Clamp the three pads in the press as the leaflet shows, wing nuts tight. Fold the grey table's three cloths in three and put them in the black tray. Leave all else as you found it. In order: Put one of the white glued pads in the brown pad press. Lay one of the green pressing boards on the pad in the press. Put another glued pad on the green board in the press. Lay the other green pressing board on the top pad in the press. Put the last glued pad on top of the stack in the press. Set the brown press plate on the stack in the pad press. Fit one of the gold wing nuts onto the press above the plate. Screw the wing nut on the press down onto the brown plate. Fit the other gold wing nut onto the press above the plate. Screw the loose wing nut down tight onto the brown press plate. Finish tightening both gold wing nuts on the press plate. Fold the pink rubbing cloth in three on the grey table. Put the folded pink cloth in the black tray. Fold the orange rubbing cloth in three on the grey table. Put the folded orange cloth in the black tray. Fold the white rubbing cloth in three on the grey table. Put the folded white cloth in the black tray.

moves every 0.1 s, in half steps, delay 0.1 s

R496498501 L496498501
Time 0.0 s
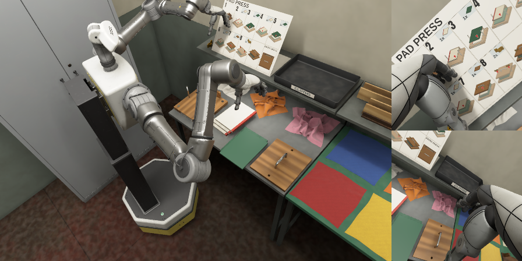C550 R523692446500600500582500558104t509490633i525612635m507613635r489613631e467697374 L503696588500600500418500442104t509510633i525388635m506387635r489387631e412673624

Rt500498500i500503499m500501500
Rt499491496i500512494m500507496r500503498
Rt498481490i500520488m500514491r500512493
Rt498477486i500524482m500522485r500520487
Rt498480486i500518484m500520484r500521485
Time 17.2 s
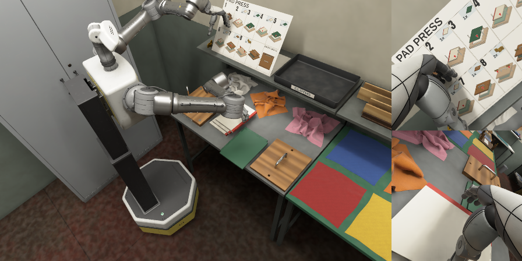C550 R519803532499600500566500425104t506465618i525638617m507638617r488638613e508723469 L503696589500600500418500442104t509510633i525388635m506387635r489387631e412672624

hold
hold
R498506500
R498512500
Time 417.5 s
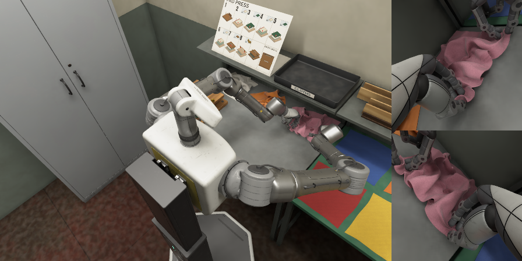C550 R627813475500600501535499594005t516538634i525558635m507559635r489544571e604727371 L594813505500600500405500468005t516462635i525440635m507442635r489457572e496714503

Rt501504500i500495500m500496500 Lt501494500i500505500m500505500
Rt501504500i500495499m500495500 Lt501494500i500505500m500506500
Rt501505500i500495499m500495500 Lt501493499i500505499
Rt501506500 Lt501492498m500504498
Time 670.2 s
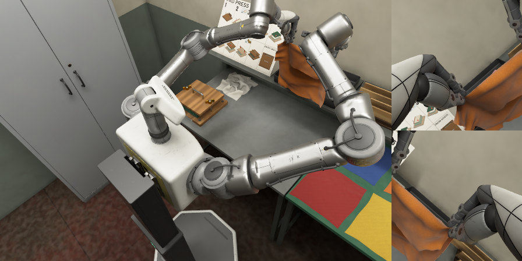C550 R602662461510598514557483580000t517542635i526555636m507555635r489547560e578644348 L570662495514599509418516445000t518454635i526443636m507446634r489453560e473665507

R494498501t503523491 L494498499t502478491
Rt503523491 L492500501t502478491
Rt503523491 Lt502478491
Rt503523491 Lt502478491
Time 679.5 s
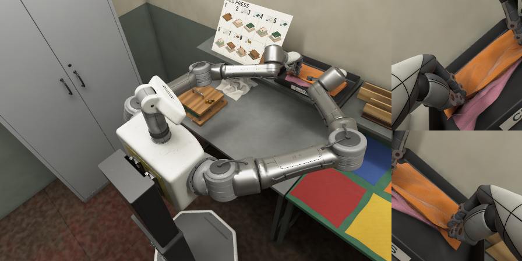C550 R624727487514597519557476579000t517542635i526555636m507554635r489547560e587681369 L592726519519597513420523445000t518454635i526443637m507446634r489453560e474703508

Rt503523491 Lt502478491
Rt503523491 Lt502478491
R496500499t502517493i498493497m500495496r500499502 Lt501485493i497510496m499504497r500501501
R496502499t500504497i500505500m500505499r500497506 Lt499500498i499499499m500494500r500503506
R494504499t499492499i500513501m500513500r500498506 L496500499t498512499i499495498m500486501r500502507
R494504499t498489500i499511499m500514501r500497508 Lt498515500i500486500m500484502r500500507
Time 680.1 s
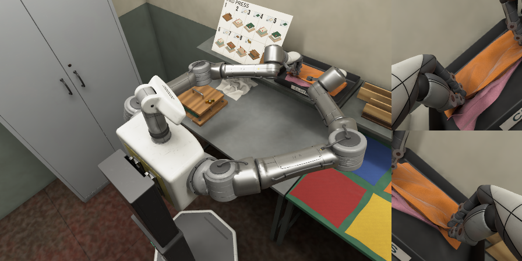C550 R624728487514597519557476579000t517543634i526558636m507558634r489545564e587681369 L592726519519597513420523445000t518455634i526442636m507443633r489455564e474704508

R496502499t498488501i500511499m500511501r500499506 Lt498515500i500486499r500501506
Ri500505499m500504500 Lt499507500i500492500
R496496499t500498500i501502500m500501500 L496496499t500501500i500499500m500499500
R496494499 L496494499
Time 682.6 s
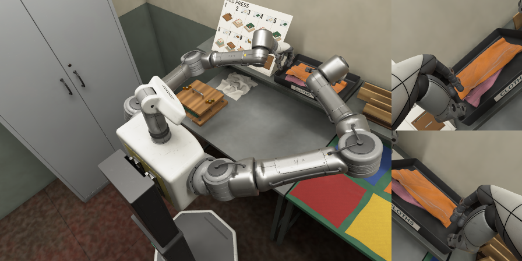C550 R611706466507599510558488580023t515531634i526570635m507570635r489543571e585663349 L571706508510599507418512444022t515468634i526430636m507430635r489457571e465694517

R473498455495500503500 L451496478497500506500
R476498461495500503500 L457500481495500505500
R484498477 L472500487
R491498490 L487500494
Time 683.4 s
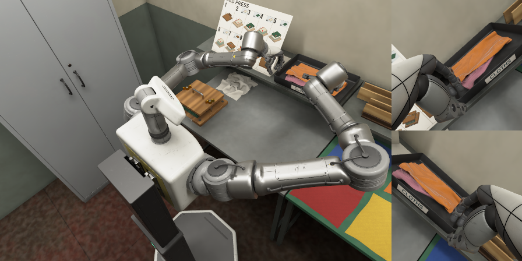C550 R606706456505600507558491581023t515531634i526570635m507570635r489543571e584662342 L561706503507600504418508444022t515468634i526430636m507430635r489457571e462695519

B501515504
B502529507
R488496510 B503541510
B503552513
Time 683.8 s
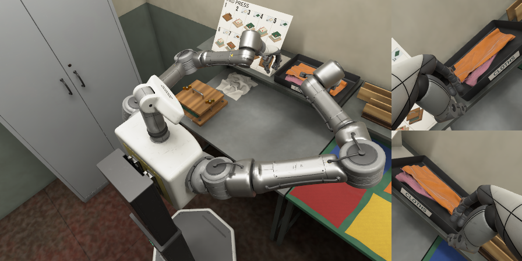C550 R601706463505600508557491581023t515531634i526570635m507570635r489543571e578662353 L555706510506600505418508443022t515468634i526430636m507430635r489457571e452695528

L491498507 B503559515
B504564516
B504567517
B504566517
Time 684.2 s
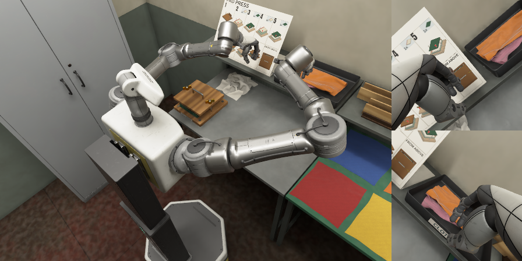C550 R579706491505600507554491584023t515531634i526570635m507570635r489543571e562662379 L532706535506600505421508439022t515468634i526430636m507430635r489457571e428695548

B503562516
B503556514
B503548512
B503536509
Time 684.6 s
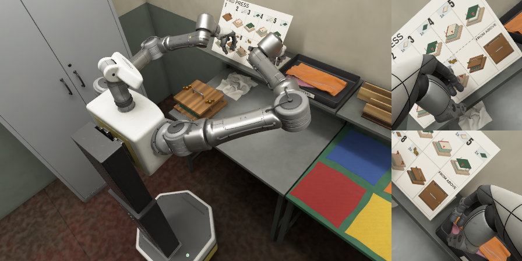C550 R558706516505600507550491586023t515531634i526570635m507570635r489543571e546662402 L508706558506600505424508436022t515468634i526430636m507430635r489457571e406695565

B502523506
B501510503
hold
hold
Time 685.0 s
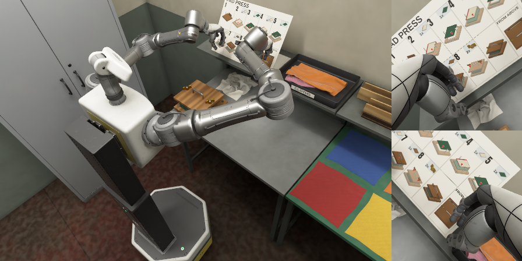C550 R551706525505600507549491587023t515531634i526570635m507570635r489543571e542662408 L500706566506600505425508435022t515468634i526430636m507430635r489457571e400695569

hold
hold
hold
hold
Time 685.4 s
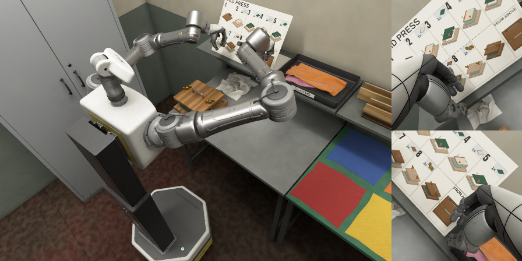C550 R551706524504600508549491587023t515531634i526570635m507570635r489543571e542662408 L501706565506600505425508435022t515468634i526430636m507430635r489457571e400695569

hold
hold
hold
hold
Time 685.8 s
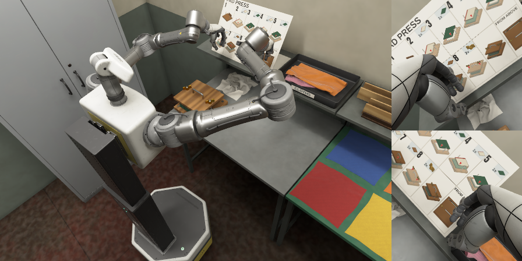C550 R551706524504600508549491587023t515531634i526570635m507570635r489543571e542662408 L501706565506600505425508435022t515468634i526430636m507430635r489457571e400695569

R483514491498500500500t499496500i500504500m500504500 L485506491t499504500i500496500m500497500
R473530481498500502500t499494500i500507500m500507500 L476514484498500502500t499507500i500493500m500493500
R464546472496500501500m500506500 L470522475497500504500t498510500i500490500m500490500
R459552467495502503500 L468524470497502504500t499508500i500492500m500491500
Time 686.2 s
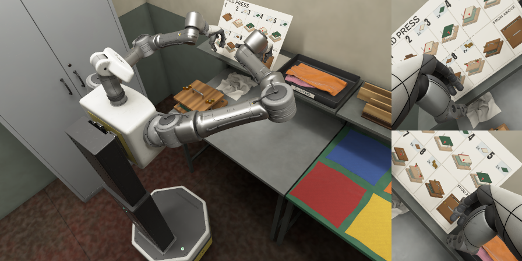C550 R548710521504600507549492587032t515527634i526575635m507575635r489543571e543664405 L499708563505600504425507435032t515473634i526425636m507425635r489457571e399697570

R454562462495502503500 L465528468495502503500i500495500m500495500
R452566461495500503500 L461530467495500505500
R452568461493500503500 L457536464495500505500t500501500
R455570464493500503500e506526491 L459540465495502505500
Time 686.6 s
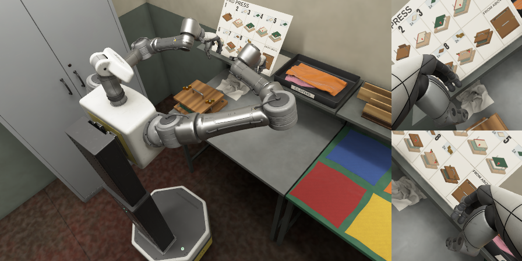C550 R539723513502600503550496587035t514525634i526576635m507577635r489543571e544669401 L491714556503600502424503435045t514479634i526419636m507418635r489457571e395703571

R466578474e507532497 L467548470497502506500
R476586484498498502500e507542505 L473554477
R487592492498498502500e508550512 L482562485498502502500
R492592499e508554515 L487564492
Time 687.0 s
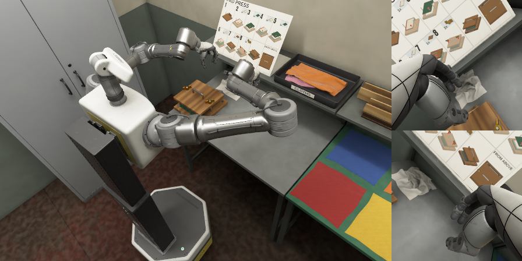C550 R534740508501600500549499587035t514525634i526577635m507577635r489543571e545676400 L485725550500600500423501436045t514480634i526419636m507418635r489457571e391710570

R496592501e505560519 L489562494
R496590501500498500500e503560519 L491556494500502500500
R496586499e504558515 L493550495
R496582501e502556514 L493546495500502500500e493518495
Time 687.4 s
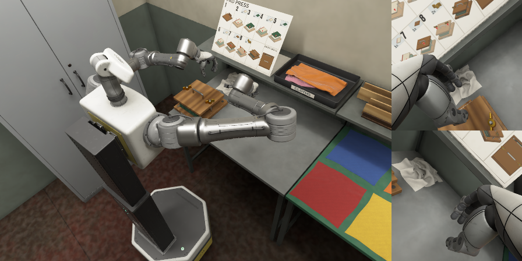C550 R533759508501600499548500587035t514525634i526577635m507577635r489543571e546688403 L484738549500600500422500437045t514480634i526419636m507418635r489457571e388718570

R496574501502498500500e500552512 L493544495e488522496
R498566500 L492540497
R498556500 L495534495
R496548499 L494528497500502500500
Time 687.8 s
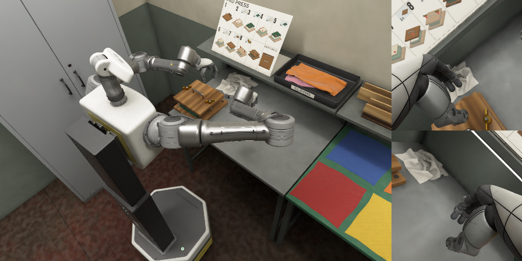C550 R533775509500600500547500588035t514525634i526577635m507577635r489543571e546698405 L483747548500600500422500437045t514480634i526419636m507418635r489457571e385722569

R496538501500498498500 L494524497
R496530501 L494520497
R498516500
L496502499
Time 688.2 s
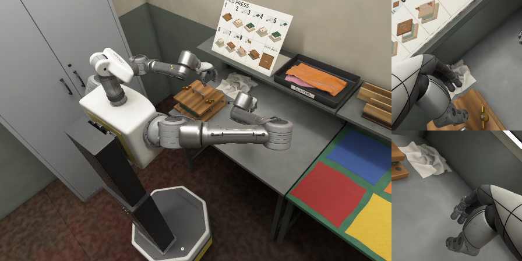C550 R533783509501600500547500588035t514525634i526577635m507577635r489543571e545703405 L483752547500600500421500438045t514480634i526419636m507418635r489457571e384725568

hold
R496498499
R496500501
R495508517 L491496503
R492518535502498498500 L483494505
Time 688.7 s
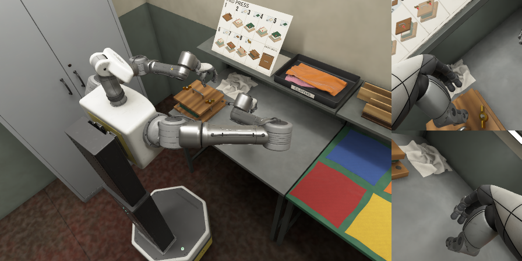C550 R533783509501600500547499588035t514525634i526577635m507577635r489543571e545704407 L483752547500600500421500438045t514480634i526419636m507418635r489457571e384725568

R489526551504494499500 L478494509
R486530560504494499500e491534555 L476494508500498500500
R484532568505494497500e487538563 L474492508
R484536572507494495500e483542566 L472490509
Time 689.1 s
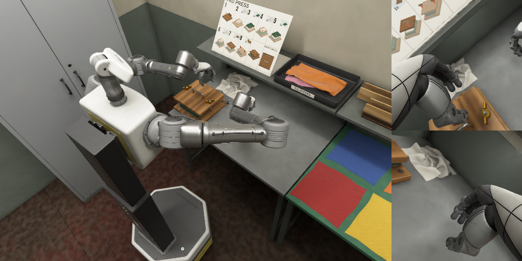C550 R531789520501600502544498590035t514525634i526577635m507577635r489543571e543710417 L479751549500600500422500437045t514480634i526419636m507418635r489457571e380725569

R484538572507492497500 L472490509
R485536575507494497500 L472490509500498500500
R485534577507494497500 L472490509
R487532577507494497500 L474490510
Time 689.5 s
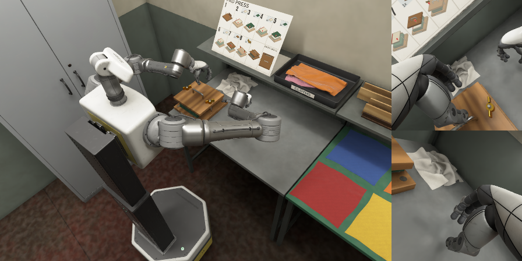C550 R528798536503600506539494592035t514525634i526577635m507577635r489543571e538719430 L473749551500600500423500437045t514480634i526419636m507418635r489457571e374724571

R489526579507494497500 L476492508
R490520582507494497500 L479492507
R492516582507494497500 L479492507500498500500
R493514580507494497500e459518574 L479492507
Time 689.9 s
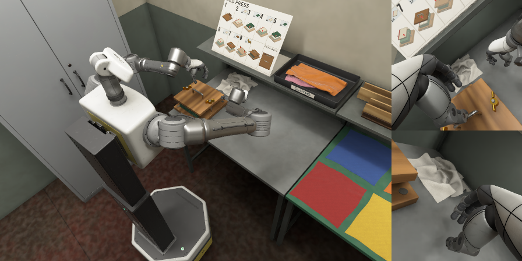C550 R526803551504600509535491593035t514525634i526577635m507577635r489543571e533724441 L469748553500600500423500437045t514480634i526419636m507418635r489457571e371723571

R493512576 L481494505
R494510570504496499500 L483494505
R494510562 L485494504
R495506554502498498500 L488494502
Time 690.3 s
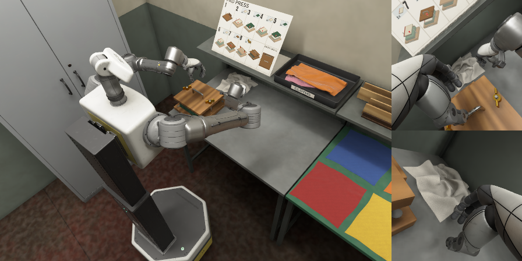C550 R525807569504599511531488594035t514525634i526577635m507577635r489543571e523727458 L465747555500600500423500436045t514480634i526419636m507418635r489457571e367722572

R494504546 L488494502
R496502538498500500500 L489494502500498500500
R497500530 L492496501
R498498522498500500500 L492496501
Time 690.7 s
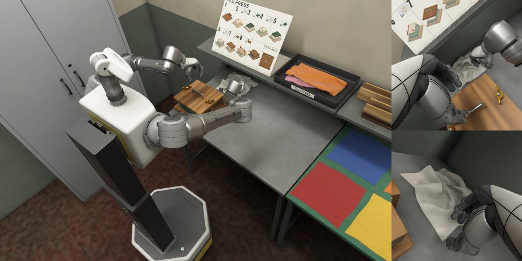C550 R524808578504599510530489595035t514525634i526577635m507577635r489543571e515727467 L463746556500600500424500435045t514480634i526419636m507418635r489457571e365722573

R498498510
R500496502
hold
hold
